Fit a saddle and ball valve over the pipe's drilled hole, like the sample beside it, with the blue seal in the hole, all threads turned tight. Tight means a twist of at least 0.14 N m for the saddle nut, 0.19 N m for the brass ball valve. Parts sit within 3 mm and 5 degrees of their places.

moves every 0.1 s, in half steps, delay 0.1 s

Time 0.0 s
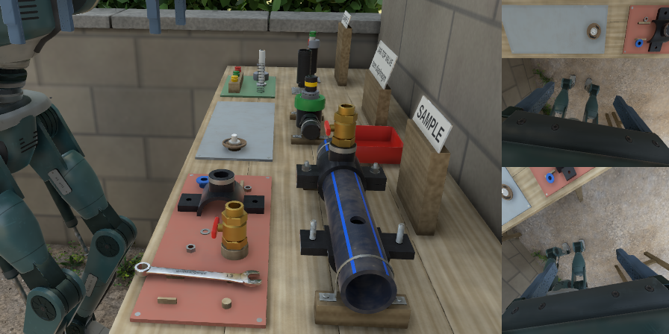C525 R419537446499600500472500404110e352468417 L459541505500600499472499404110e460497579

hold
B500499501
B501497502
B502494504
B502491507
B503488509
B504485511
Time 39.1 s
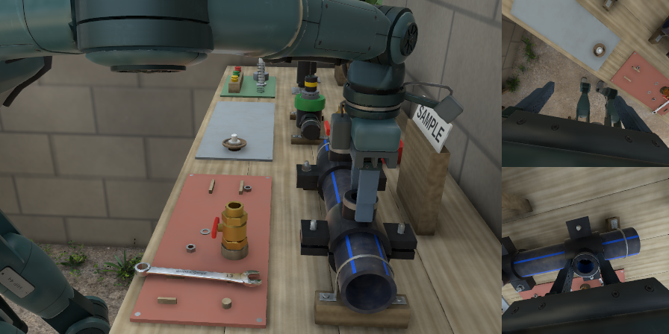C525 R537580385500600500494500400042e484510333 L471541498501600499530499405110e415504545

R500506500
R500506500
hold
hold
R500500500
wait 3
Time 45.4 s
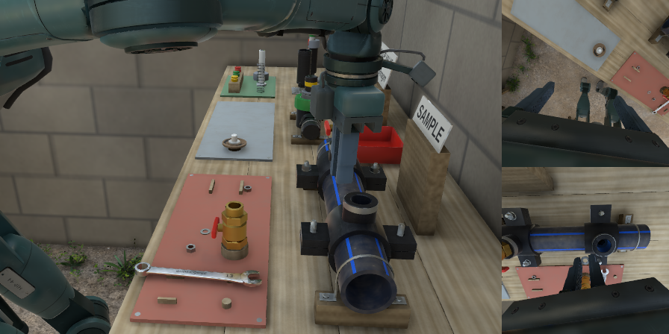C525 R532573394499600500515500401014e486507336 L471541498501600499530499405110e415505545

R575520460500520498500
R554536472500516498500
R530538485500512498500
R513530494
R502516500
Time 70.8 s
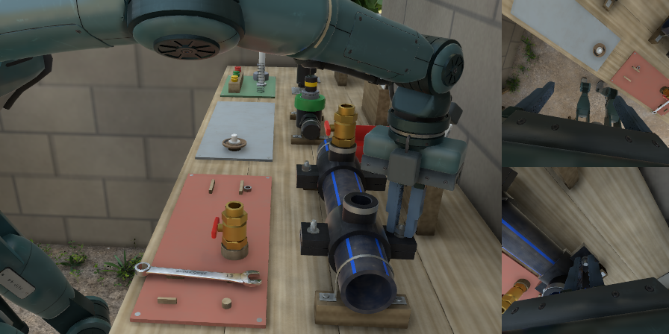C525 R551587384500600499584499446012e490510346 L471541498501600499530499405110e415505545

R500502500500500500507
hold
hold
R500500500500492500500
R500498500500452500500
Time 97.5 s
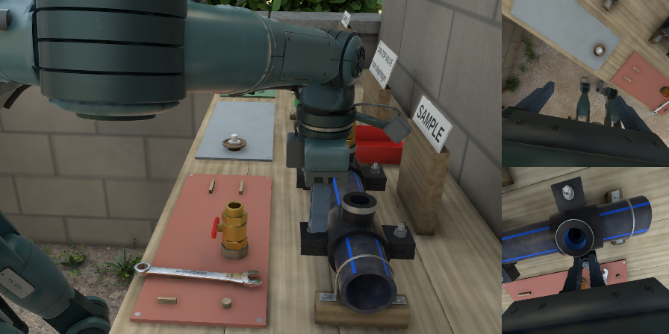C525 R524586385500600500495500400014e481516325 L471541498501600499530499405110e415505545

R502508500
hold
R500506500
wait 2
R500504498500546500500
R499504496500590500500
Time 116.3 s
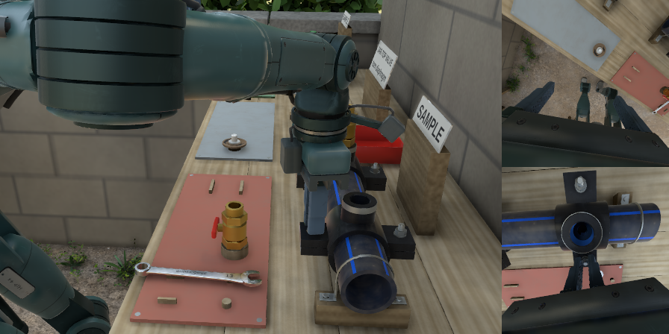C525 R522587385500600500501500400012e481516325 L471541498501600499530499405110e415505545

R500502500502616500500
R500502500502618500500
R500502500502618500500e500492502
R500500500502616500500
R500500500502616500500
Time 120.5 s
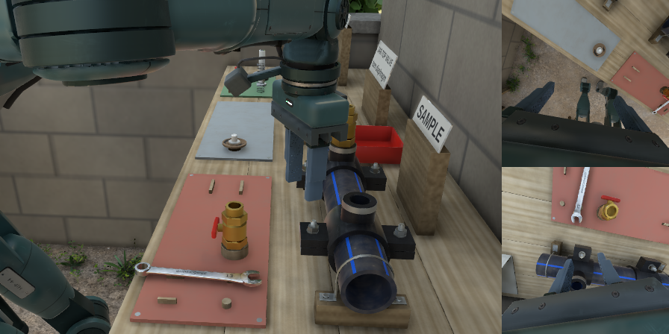C525 R518574387500600500456500590045e479510324 L471541498501600499530499405110e415505545

R474502512500410500500
R474504512498410500500e500498500
R474506512498410500500e500498500
R475506512500410500500e500502500
R475508510500410500500e500504500
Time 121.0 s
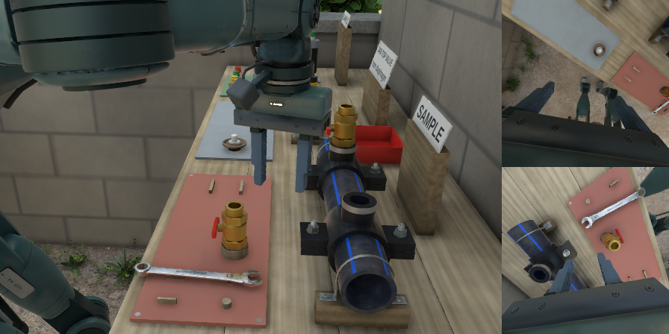C525 R511574390500600499407500536045e479510323 L471541498501600499530499405110e415505545

R473508510500410500500
R474508512500410500500
R474508512500410500500
R474510512500410500500
R474512512498410500500e502498502
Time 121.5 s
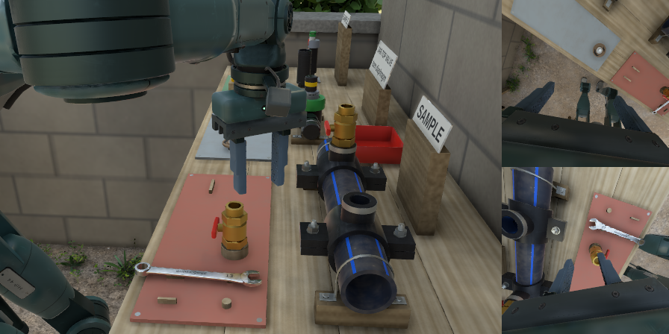C525 R504576393500600500414500449045e479512323 L471541498501600499530499405110e415505545

R474512512498410500500
R474512512500412500500
R477516510500420500500
R483516507500430500500
R491514505500450500500
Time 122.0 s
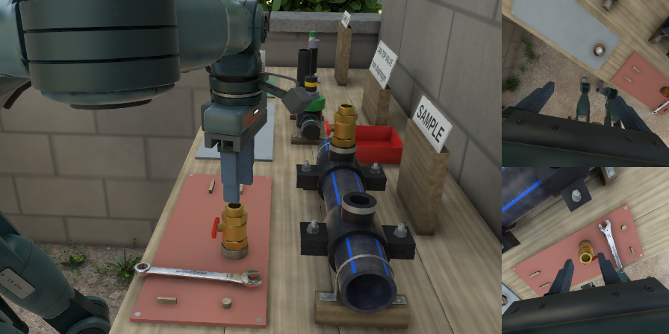C525 R497580396500600500474500403045e480513324 L471541498501600499530499405110e415505545

R496510503500468500500
hold
R500502500500496500500
R500500500
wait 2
R500510500
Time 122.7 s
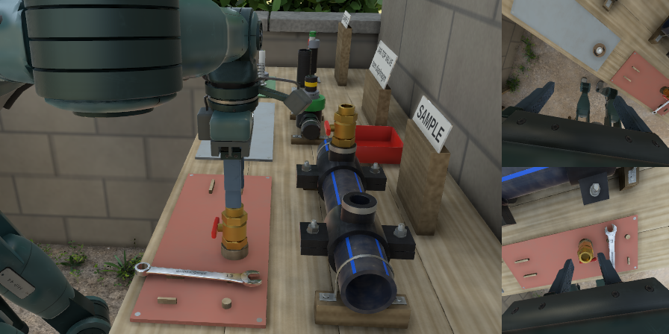C525 R496582397500600500495500400045e480515324 L471541498501600499530499405110e415505545

R498520500
R498532500
R498536500e505508509
R500532500
R500520500500500500500
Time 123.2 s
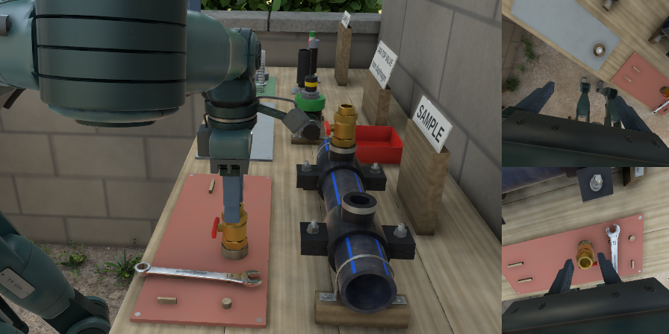C525 R496588397500600500495500400045e481516325 L471541498501600499530499405110e415505545

R500510500
hold
hold
R500500500500500500475
hold
hold
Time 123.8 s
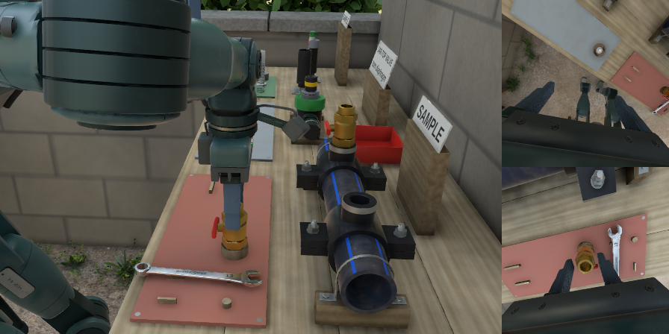C525 R496590397500600500495500400040e481517326 L471541498501600499530499405110e415505545

hold
hold
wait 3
R500484500
R502464500
R514434496
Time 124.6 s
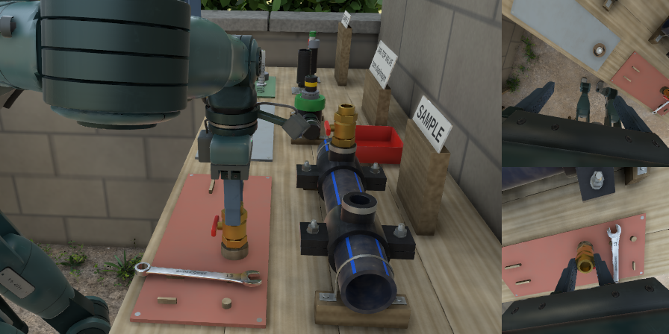C525 R496589397500600500495500400032e481517325 L471541498501600499530499405110e415505545

R527412492
R548408485
R566416480
R579428476e499474506
R587438475e504476514
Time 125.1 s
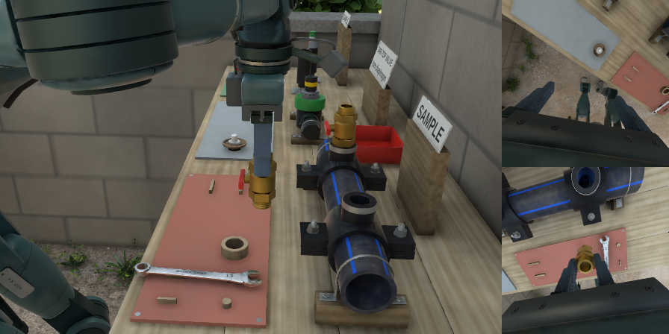C525 R508568393500600500495500400032e479511324 L471541498501600499530499405110e415505545

R593450472e509482521
R595460472
R589478472
R577494476
R552510484
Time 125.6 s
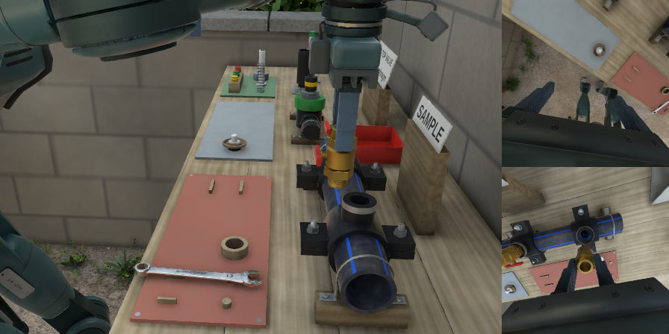C525 R529558387499600500495500400032e481507329 L471541498501600499530499405110e415505545

R525516492
R508512499
R502504500500502500500
hold
hold
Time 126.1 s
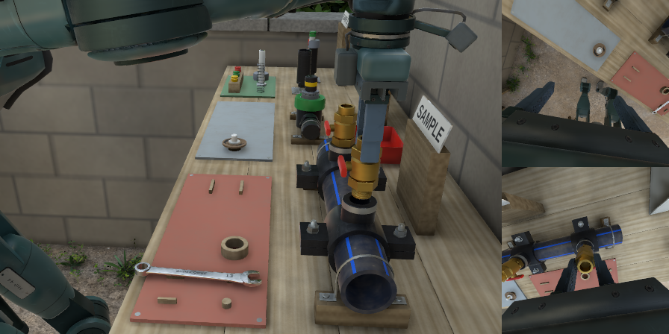C525 R537560384500600500494500400032e483508332 L471541498501600499530499405110e415505545

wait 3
R498500500500498500500
R498502500
R498502500500498500500
R500504500500498500500
R500504500
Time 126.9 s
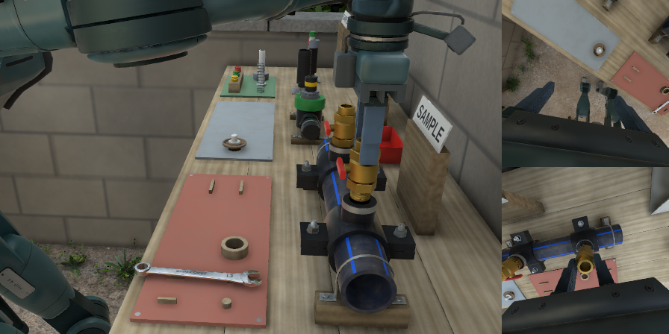C525 R536561384500600500495500400032e483508332 L471541498501600499530499405110e415505545

R500506500
R500506500
R500506500
R500506500
R500506500
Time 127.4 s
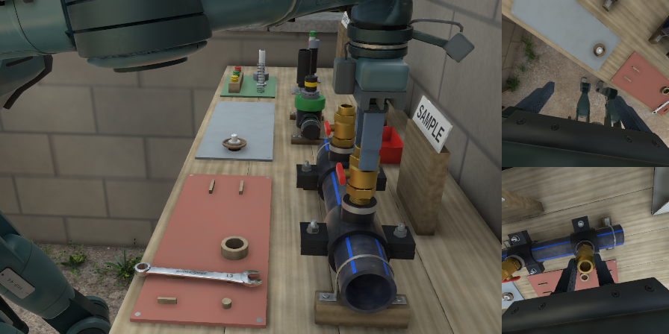C525 R536563384500600500496500400032e483509331 L471541498501600499530499405110e415505545

R500506500
R500506500
hold
hold
R500504498500546500500
R500502498500594500500e498490500
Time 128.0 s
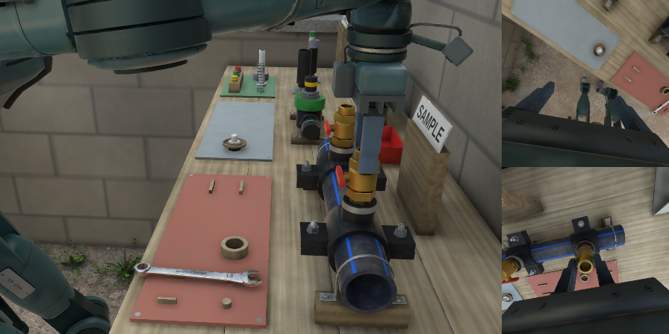C525 R536564385500600500496500400032e484510332 L471541498501600499530499405110e415505545

R500502498500614500500
R500502498502616500500
R500502498502616500500
R500502500502616500500
R500502500502616500500e498492500
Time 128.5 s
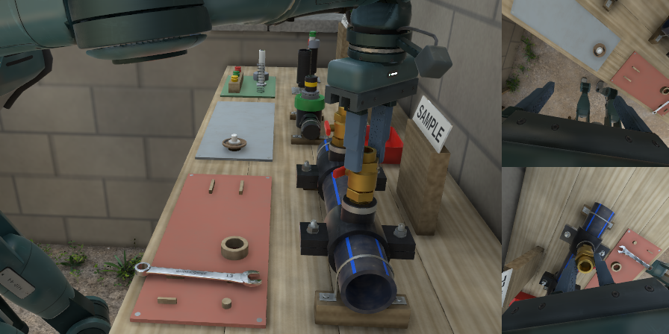C525 R536564385500600499416499445032e483508332 L471541498501600499530499405110e415505545

R500502500502614500500
R500502498502614500500
R500502498502616500500
R500502498502616498500
R500502498502616498500e495490497
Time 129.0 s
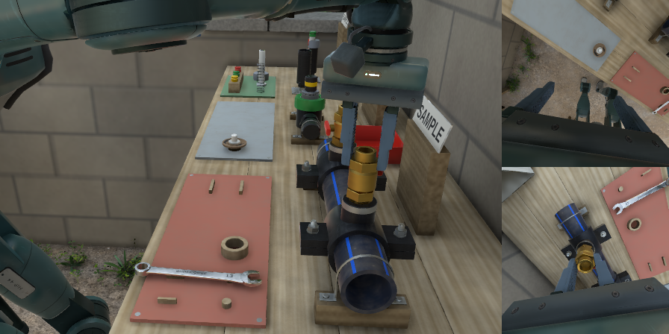C525 R537564385499600499411500545032e483507332 L471541498501600499530499405110e415505545

R500502498502616498500
R500502500502614498500
R500502500502614498500
R500502500502616498500e498490500
R500502498502616500500
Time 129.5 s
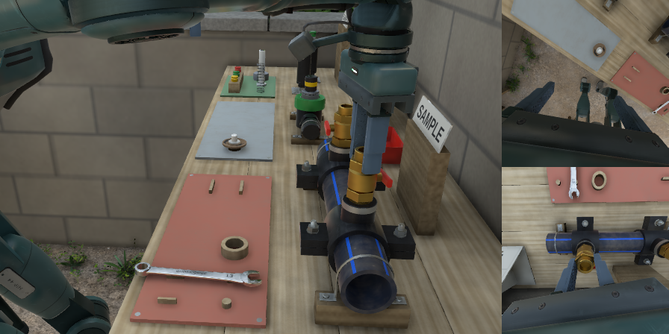C525 R537564385499600500494500600032e483505333 L471541498501600499530499405110e415505545

R500502498502614500500
R500502498502614498500
R500502500502616498500e496488499
R500502500502616498500
R500502500502616498500
